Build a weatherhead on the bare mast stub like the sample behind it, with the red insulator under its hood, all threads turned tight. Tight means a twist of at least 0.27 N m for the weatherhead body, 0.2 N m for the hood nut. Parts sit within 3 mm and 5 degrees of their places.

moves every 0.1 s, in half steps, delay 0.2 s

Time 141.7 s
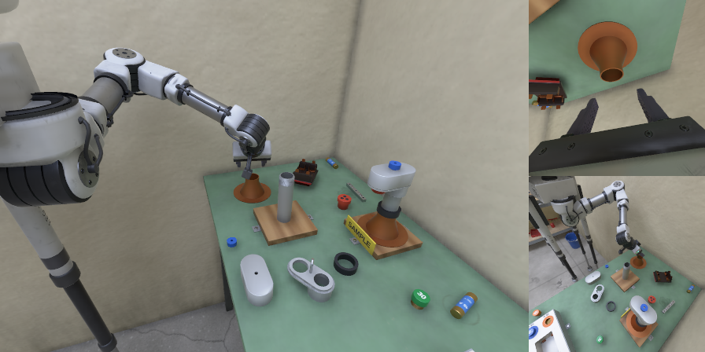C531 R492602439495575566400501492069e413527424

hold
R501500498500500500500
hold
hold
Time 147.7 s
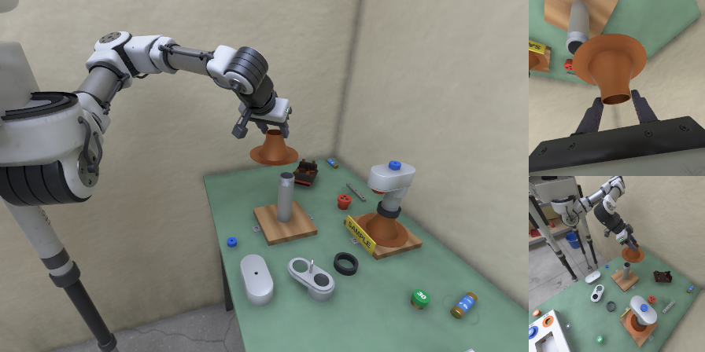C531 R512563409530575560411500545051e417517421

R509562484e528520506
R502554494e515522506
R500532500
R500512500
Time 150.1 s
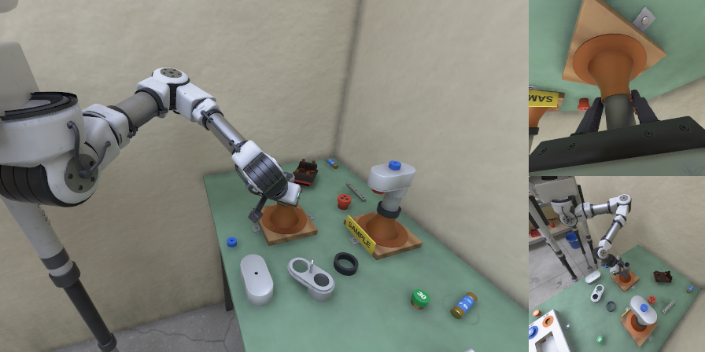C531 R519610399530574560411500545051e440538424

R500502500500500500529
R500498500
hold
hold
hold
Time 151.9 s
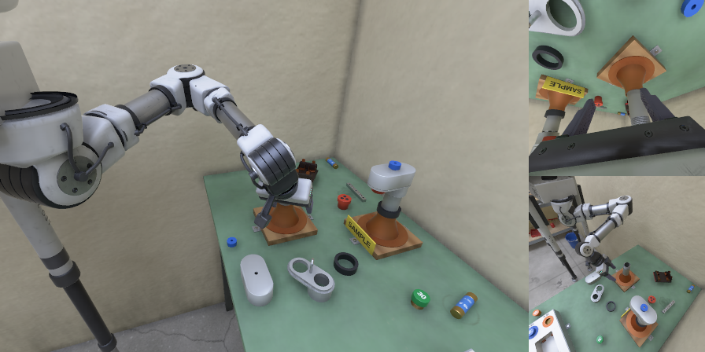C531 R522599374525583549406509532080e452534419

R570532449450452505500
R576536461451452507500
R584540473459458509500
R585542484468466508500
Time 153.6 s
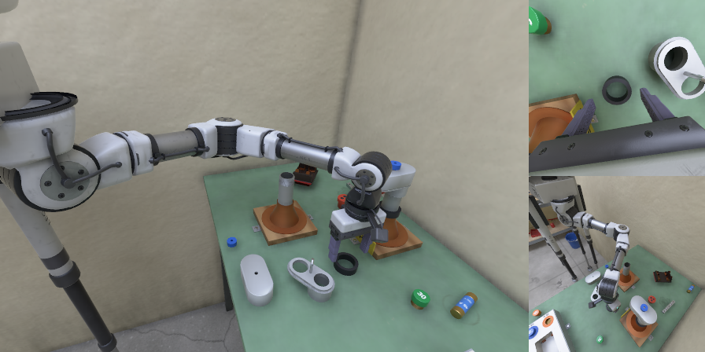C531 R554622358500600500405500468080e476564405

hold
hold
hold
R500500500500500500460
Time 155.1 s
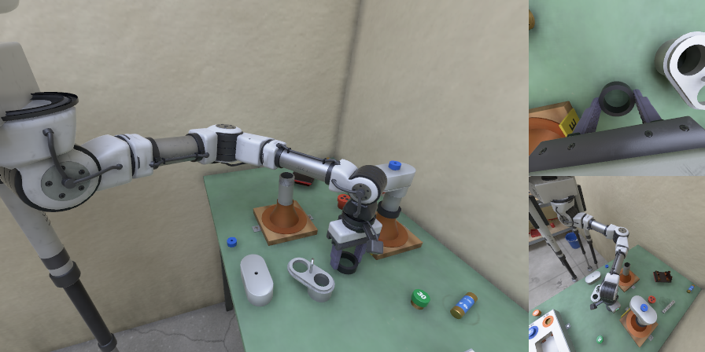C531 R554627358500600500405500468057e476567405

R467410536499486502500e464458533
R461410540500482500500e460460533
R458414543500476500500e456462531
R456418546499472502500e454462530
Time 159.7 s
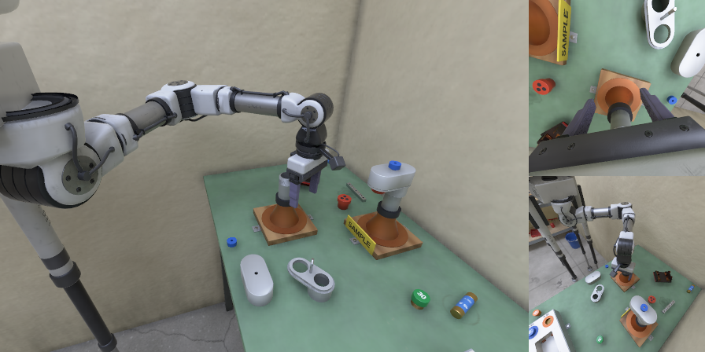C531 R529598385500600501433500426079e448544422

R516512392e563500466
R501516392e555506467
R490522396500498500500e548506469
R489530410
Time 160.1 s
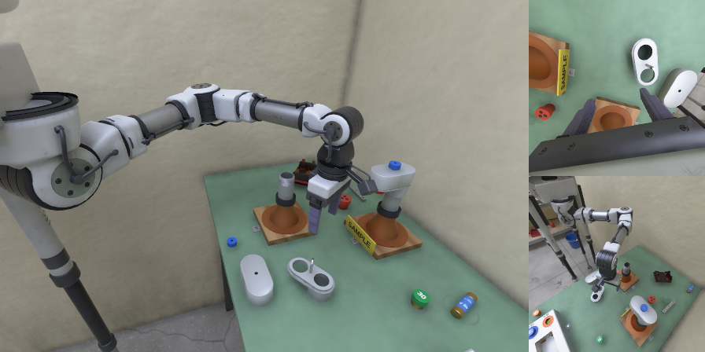C531 R537599364500600501433500425079e464545414

R489532430
R492522462498500499500
R497508488
hold
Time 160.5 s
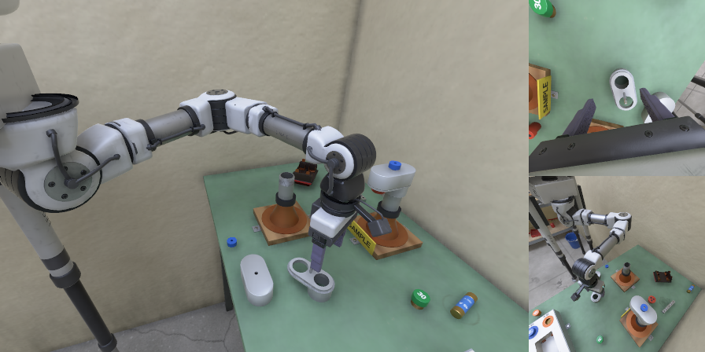C531 R535606341500600501434501425079e474547408

hold
R500528500
R498556499
R498570499e498532499
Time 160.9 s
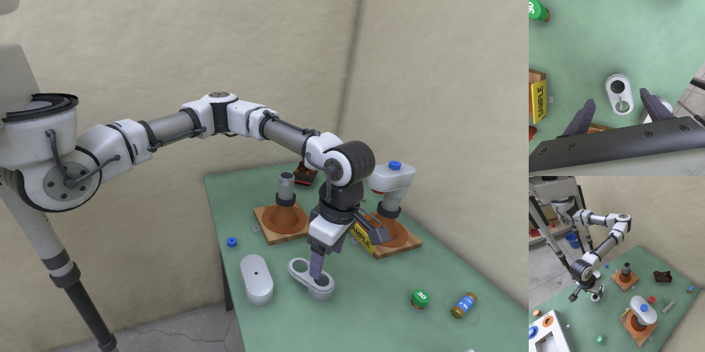C531 R535607340500600500434500425079e474548408

R498570499e501530498
R498562499e502530496
R500550500e497526501
R502526501
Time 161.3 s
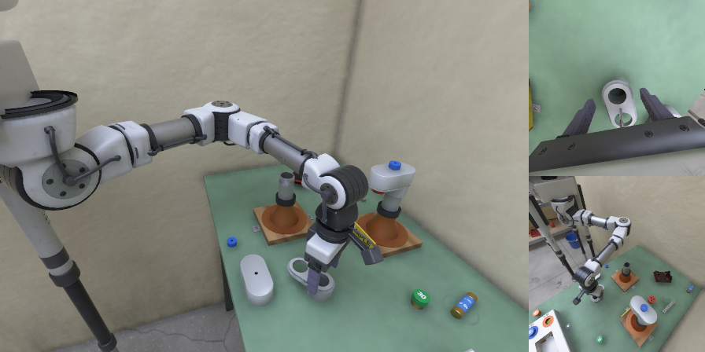C531 R534618340500600500434500425079e474554408

R500510500
hold
hold
R500498500500500500460
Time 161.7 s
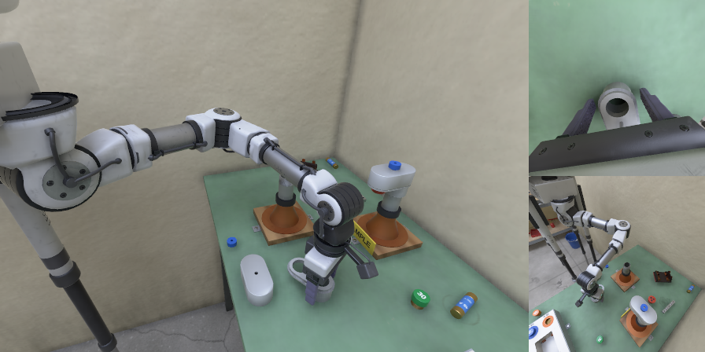C531 R534627340500600500434500425079e474558407

R500498500500500500460
R500500500500500500460
R500500500500500500460
R500500500500500500460
R500500500500500500490
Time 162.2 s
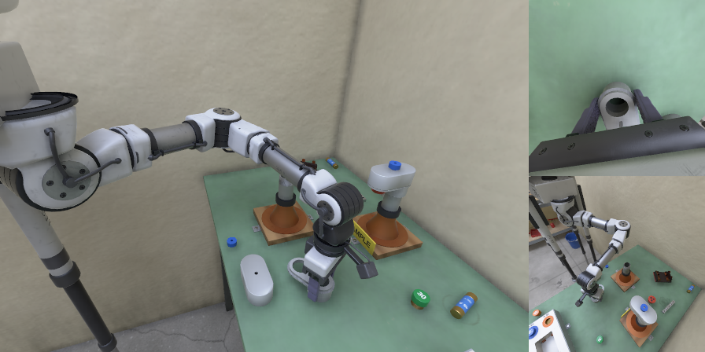C531 R534626340500600500434500425059e474558407

R499496502500500500490
R498472510500496500490
R493442521500492500500
R489418536500484500500e469456526
R487408551500476500500e461450529
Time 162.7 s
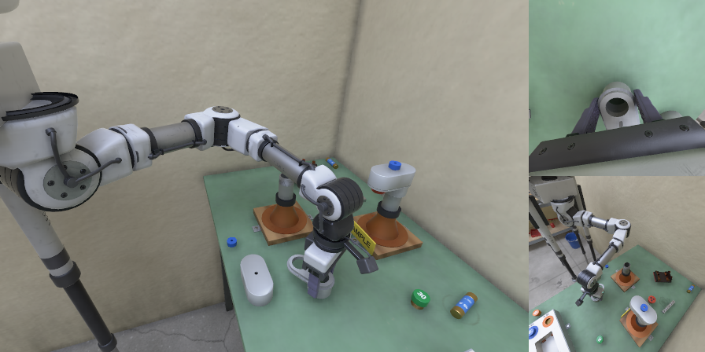C531 R534623341500600500436500423059e474557408

R483406560500466500500e455450529
R481410564500456500500e448452530
R481418570500448500500e444458528
R481420575500442500500e443462526
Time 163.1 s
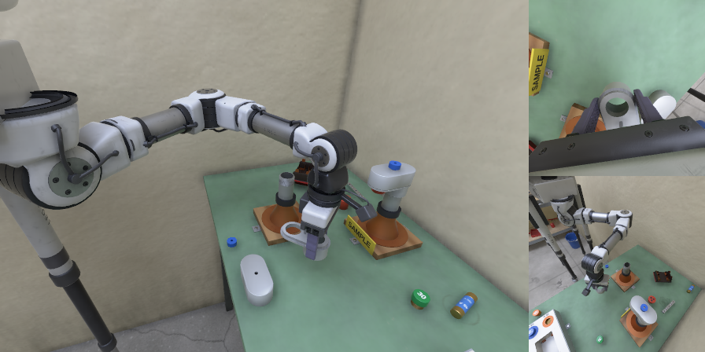C531 R531604352501600500453500412059e466547414

R479426580499440502500e440464524
R475432583499440502500e437460521
R475440589500446500500
R473446593502454501500
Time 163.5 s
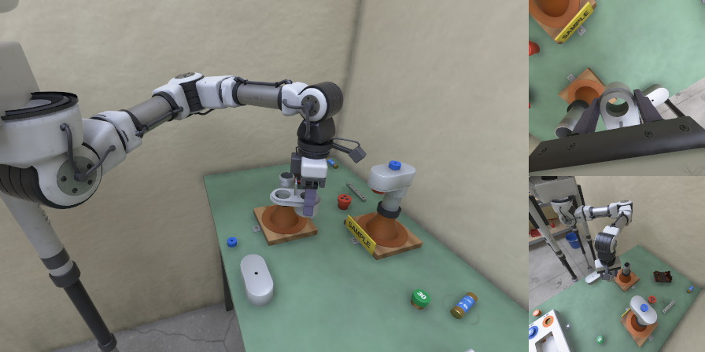C531 R527587368501600499494499400059e453539419

R473460597502464501500
R474476596500474500500e440492513
R479506574500484500500e454504511
R487528546500490500500e471510507
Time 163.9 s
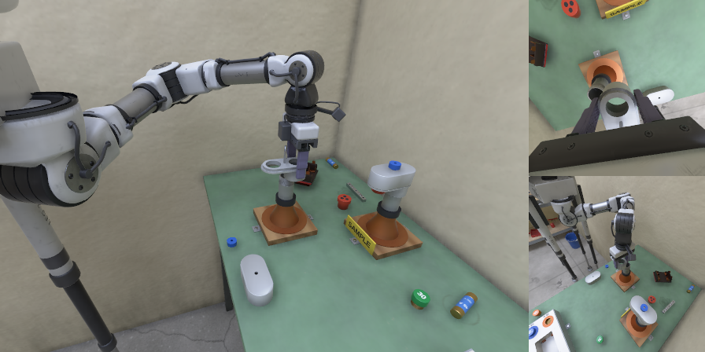C531 R521577389501600500525500403059e439534423

R495526522e488510503
hold
hold
hold
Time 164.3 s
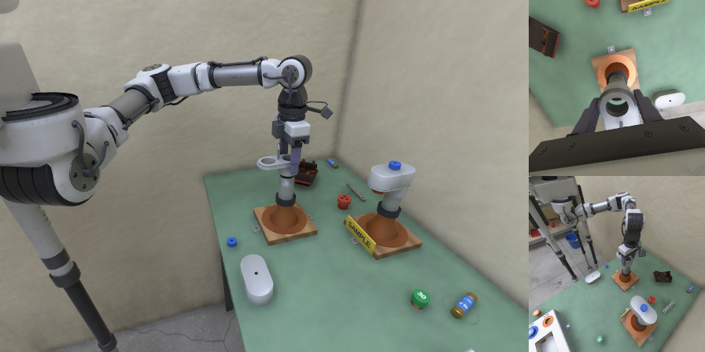C531 R519581398501600500532499405059e432535425

hold
R500512500501502503500
R498522499500502504500
R500524500
R500520500
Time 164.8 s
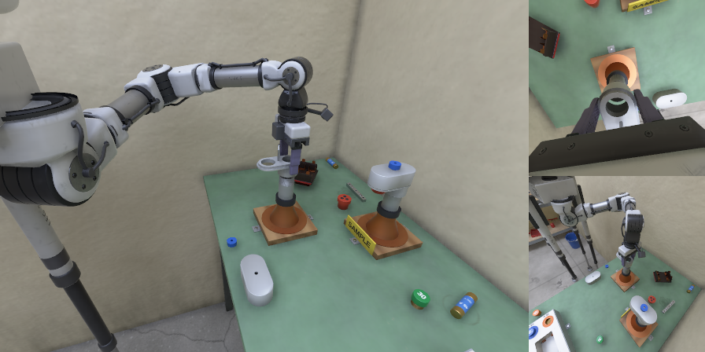C531 R518583398500600500531500405059e432536425

R500516500
R500512500
R500508500
hold
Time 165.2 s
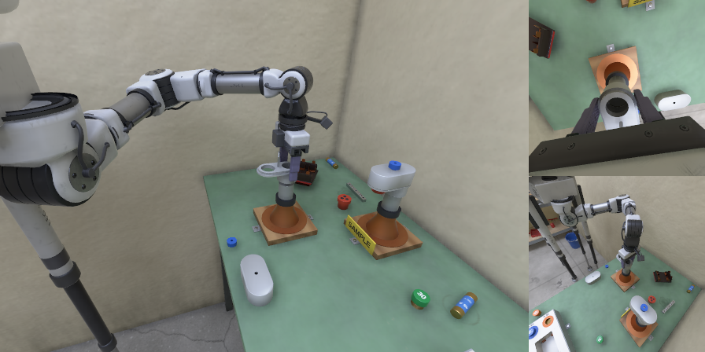C531 R518587397499600500531500405059e433538425

hold
R501504498500546500500e499508502
R501504498498592499500
R501504498498610499500e499514502
R501502498498612499500
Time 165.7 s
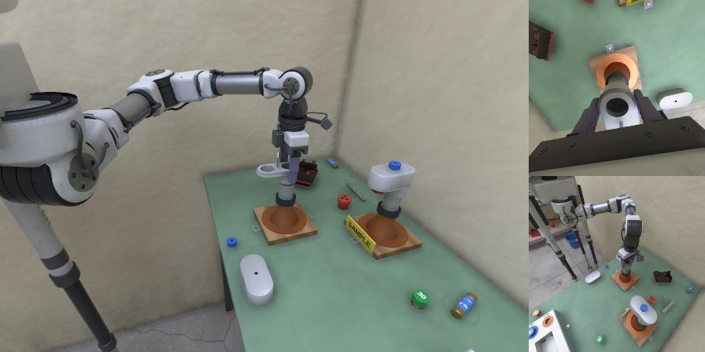C531 R518587397499600500519500402059e433539425

R501502498497612501500e504518502
R501502498497604501516
R500502500497566501500e502510501
R500502500497526501500
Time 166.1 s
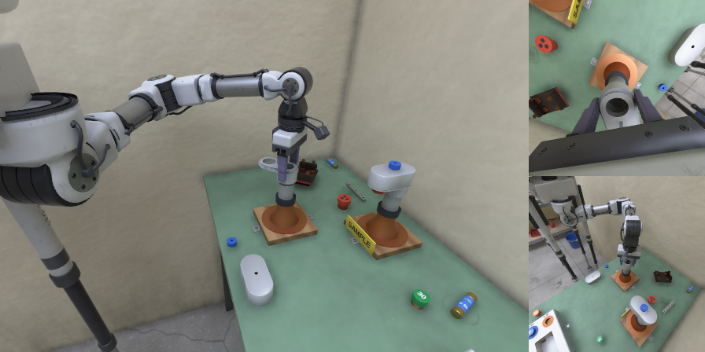C531 R518587397499600501451501413059e433542426

hold
hold
hold
R500494500
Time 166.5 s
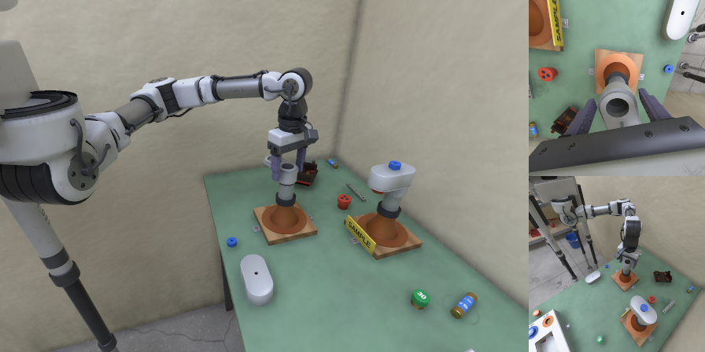C531 R518587397499600501421500439075e434543426

R500470500e499474497
R496448505500500500460e490438493
R482454523500500500460e471444496
R467474542500500500460
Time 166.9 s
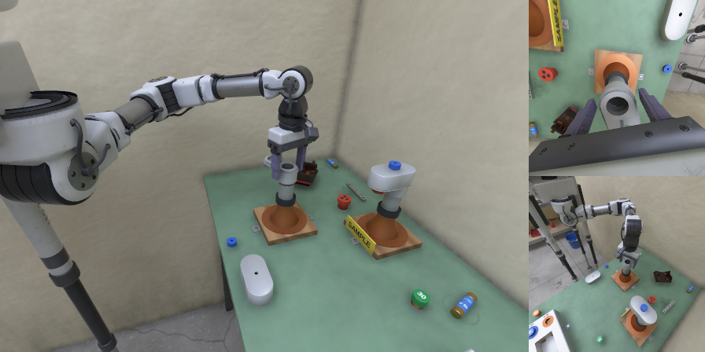C531 R518585397499600500421500439075e434541426

R460492552498500499460
R462498547500500500460
R477500527500500500460
R492500509500500500466
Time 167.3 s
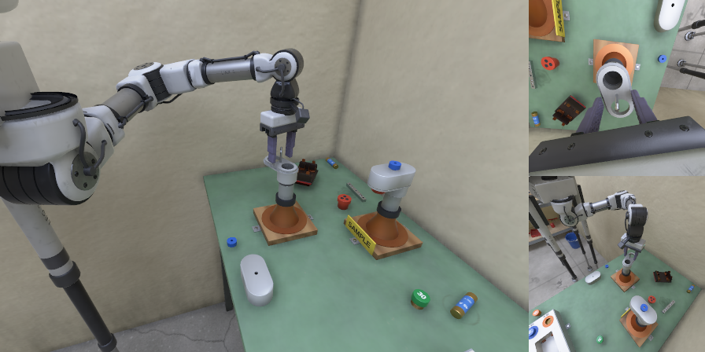C531 R513578405500600500421500439042e426535426

hold
hold
hold
hold
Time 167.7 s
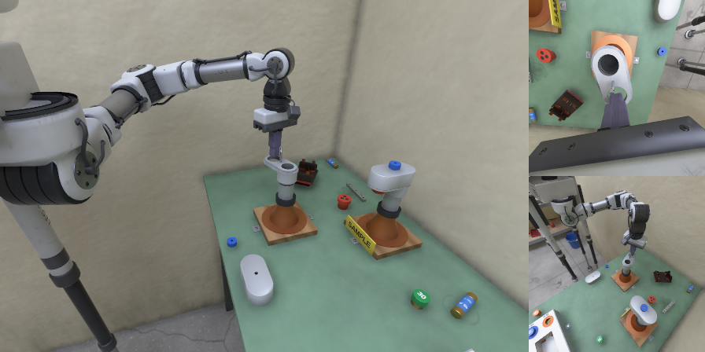C531 R510578408500600500421500439000e422536426

R501508498
R501516498
R498522499
R502522501e497504501
R516514509
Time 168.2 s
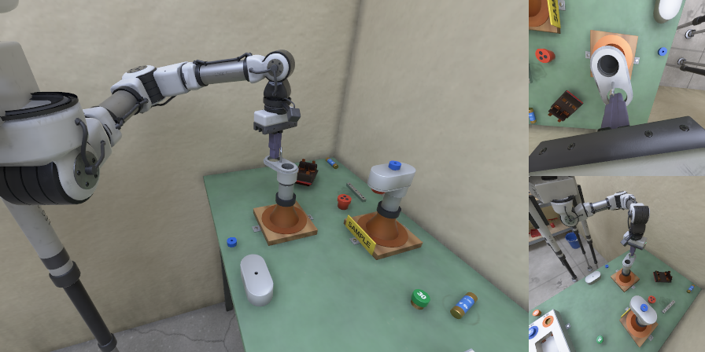C531 R510580408500600500421500439000e422537426

R534506517
R556504516
R574502506
R580502480e578492486
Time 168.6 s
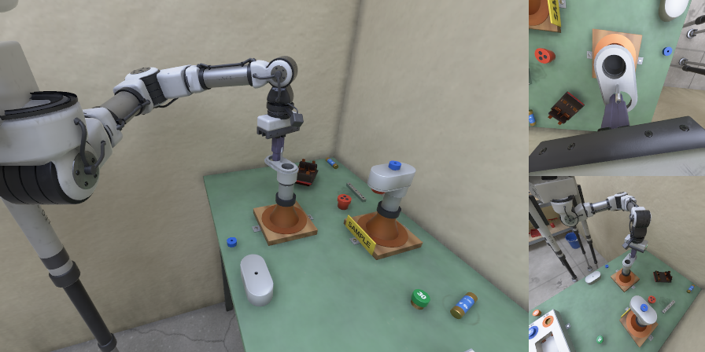C531 R513583410500600500421500439000e425538426

R577500453e578490481
R556500426e564492482
R526500409e543494486
R488500406501500498500
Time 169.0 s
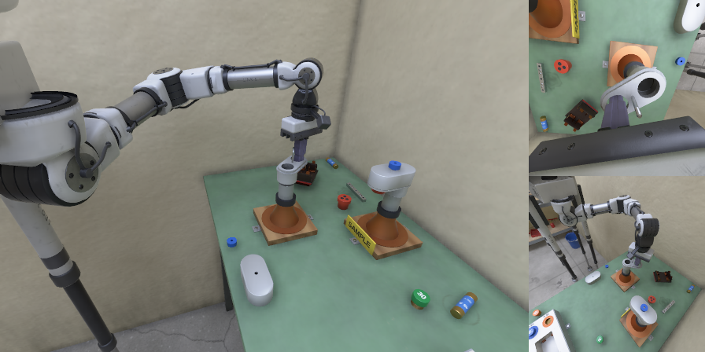C531 R529583406499600500421499439000e441537423

R456500416
R429500441e458498512
R411500468e434500517
R406500505e413502519
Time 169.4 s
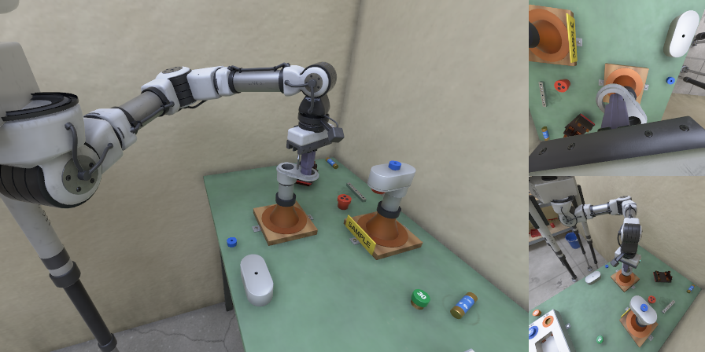C531 R528583388500600501421500439000e444536422

R412500538e403510517
R434500567e413510510
R461500586e432512506
R499502593e471508503
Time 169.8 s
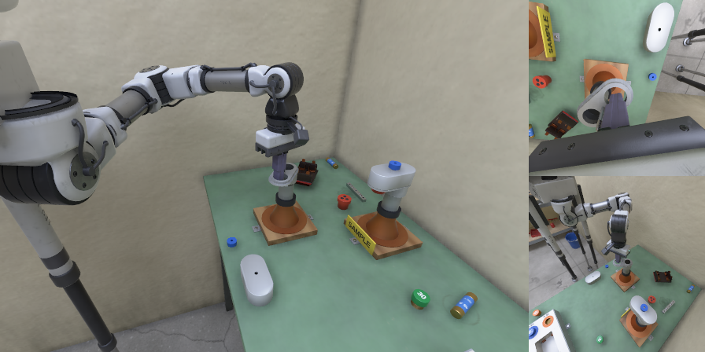C531 R509583387500600500421501439000e427537426

R531502590
R561502570
R583502544
R595500506e588490488
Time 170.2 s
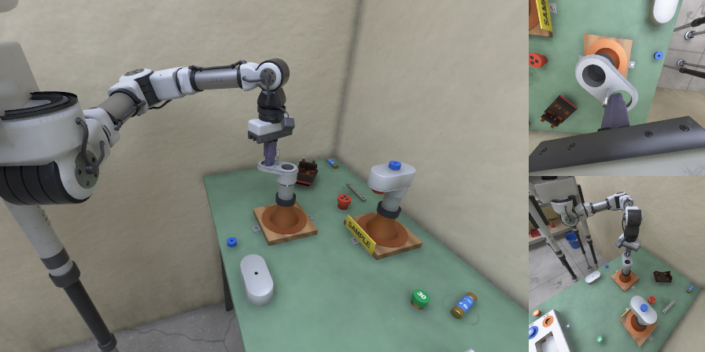C531 R508583406500600500421500439000e420539427

R594500475
R575500441
R550502419
R513502408e531492489
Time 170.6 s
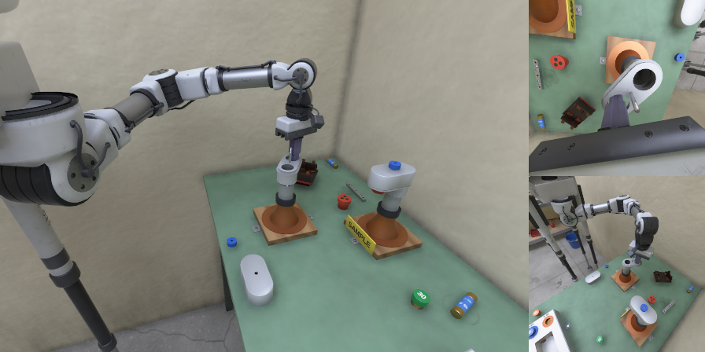C531 R526584409499600500421499439000e438538424

R481500407
R446498422
R424498443
R409500478e427500519
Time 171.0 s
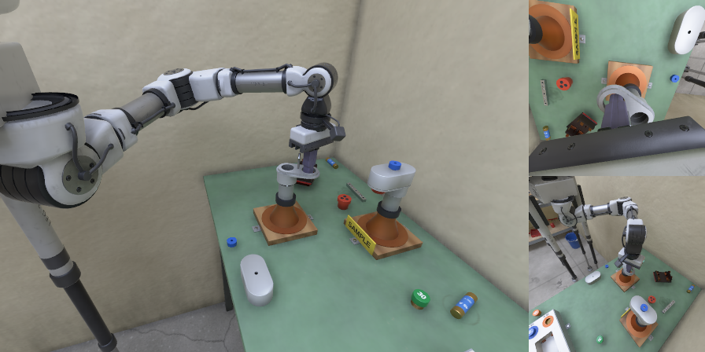C531 R531584393500600501421500439000e446537422

R405500514e410498518
R418500550
R438502573
R473502588
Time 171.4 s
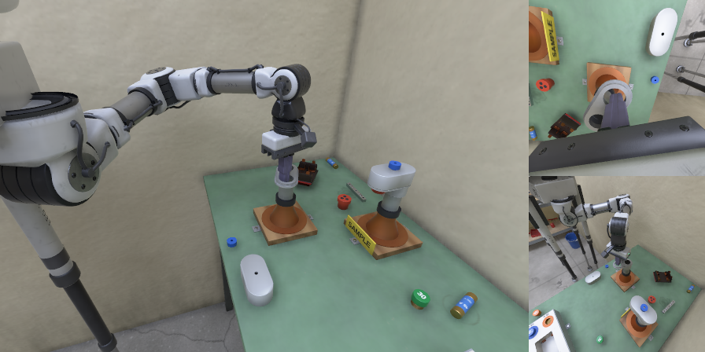C531 R515584384500600501421501439000e431537425

R507500595e478502501
R542502585
R567502566
R589502532
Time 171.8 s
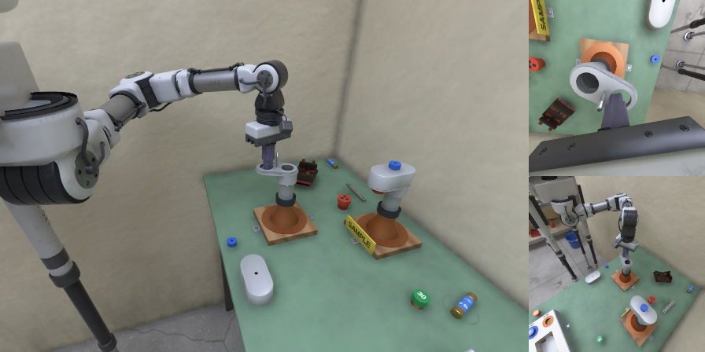C531 R506584402500600500421500439000e419540427

R597500498e593490486
R588500462e589488481
R570500434e576492480
R541500415e552498485
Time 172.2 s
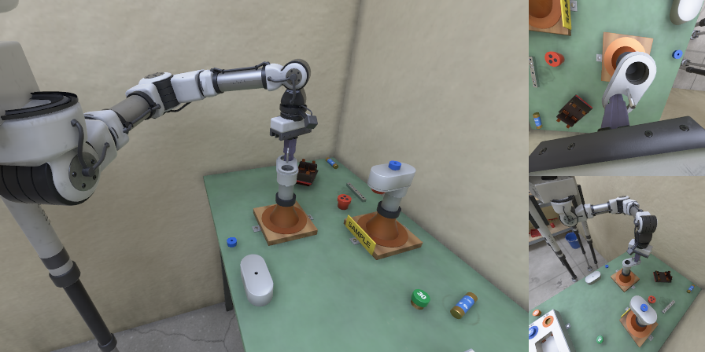C531 R523584410499600500421499439000e434540425

R506500405e528494490
R468500412e496494500
R440500426e470498509
R419500454e443502517
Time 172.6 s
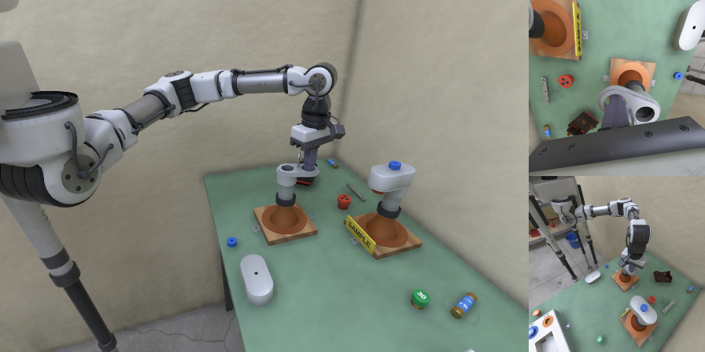C531 R532584394500600500421500439000e446538422

R406500486e422504519
R414500518
R432500536
R457500540
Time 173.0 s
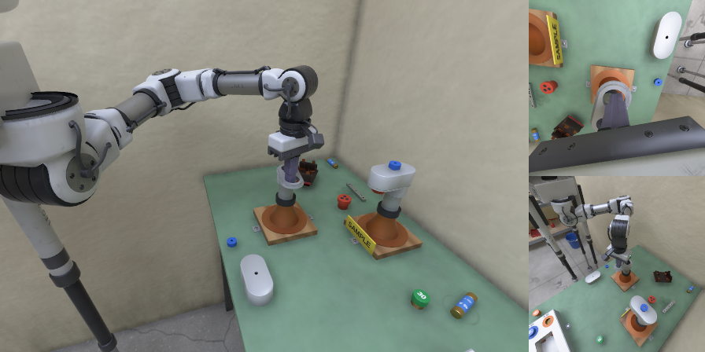C531 R516584384500600501421501439000e435538425

R473500538
R486500533
R491500527
R493500521
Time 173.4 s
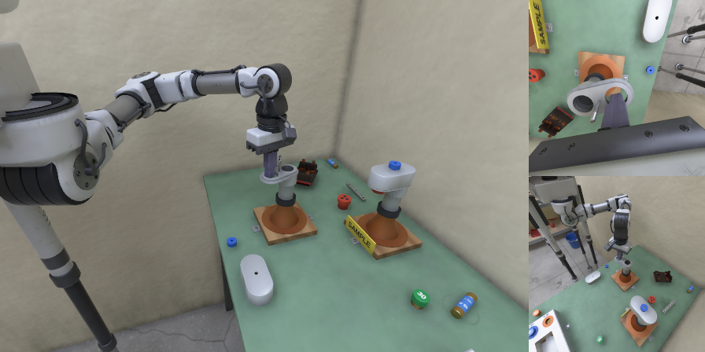C531 R506584391500600500421500439000e423541427

R494500519e494494499
Re494490499
hold
hold
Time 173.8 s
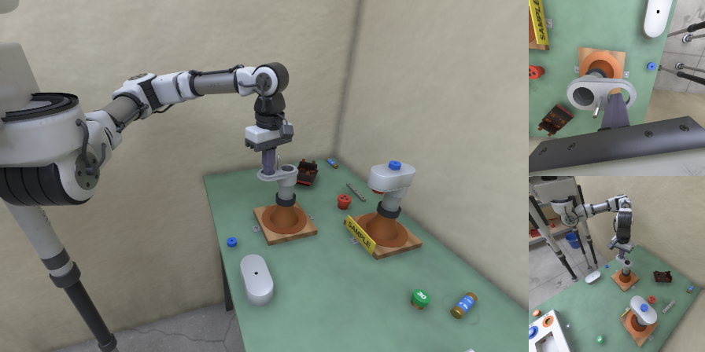C531 R505584394501600499420500439000e421541427

R494500513
R494500515
R494500515
hold
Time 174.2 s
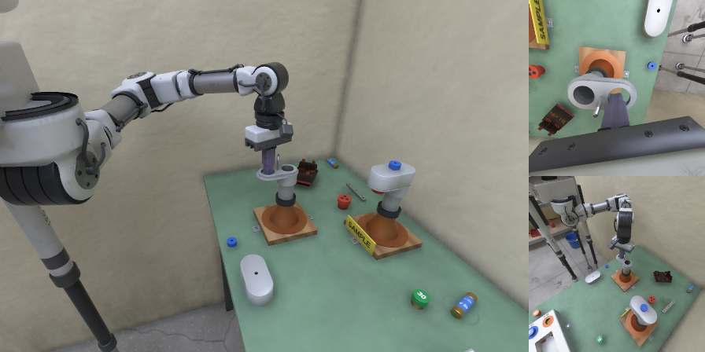C531 R505584395501600499420500440000e420541427

hold
R495498502
R496492494504498502510
R499466491504498502506e509464495
R504438491502500501514e507430488
